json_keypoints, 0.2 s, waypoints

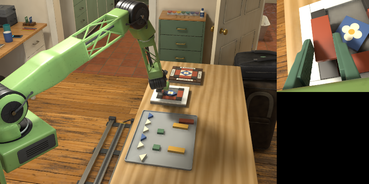R 1082 130 890, 66 43 -62, 51 -86 -5, 33. Base. Camera -309 -1047 1886, 62 61 -49, 70 -71 -1
{"arm": {"points": [1002.8, 78.8, 964.6, 1068.5, 152.9, 891.7, 1095.8, 106.9, 889.3]}, "base": [0.0, 0.0, 0.000]}

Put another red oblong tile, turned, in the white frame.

{"arm": {"points": [1003.0, 86.0, 947.3, 1072.5, 157.9, 876.6, 1098.1, 116.5, 876.4]}, "base": [0.1, 0.0, 0.000]}
